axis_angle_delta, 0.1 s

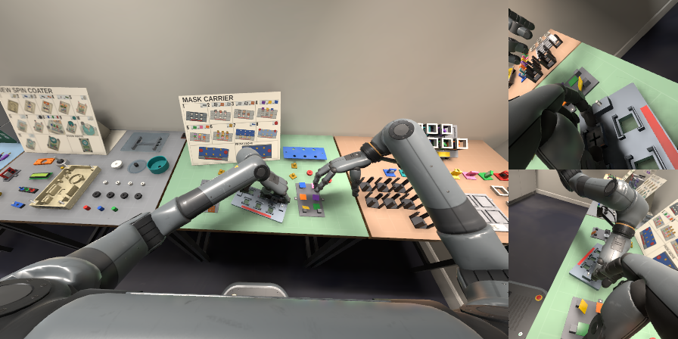R 425 -257 143, -36 5 -93, 20 98 -3, 96, tips 17 -13 122, 29 106 123, 6 107 125, -18 107 121. L 458 -71 11, 0 0 -100, 18 98 0, 14, tips 18 -25 108, 26 -67 108, 6 -44 68, -13 -41 60. Base. Camera 126 2 617, 62 2 -78, 3 -100 0

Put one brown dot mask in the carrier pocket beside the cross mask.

right position: 0.0 0.0 0.0; thumb: 0.0 0.0 0.0; ring: 0.0 0.0 0.0
left position: 0.1 0.2 1.1; rotation: 0.01 0.02 1.00 0.7; gripper: 1.4; thumb: 0.0 0.0 0.0; index: 0.0 0.0 0.0; middle: 0.0 0.0 0.2; ring: 0.0 0.1 0.3
base: 0.0 0.0 0.0
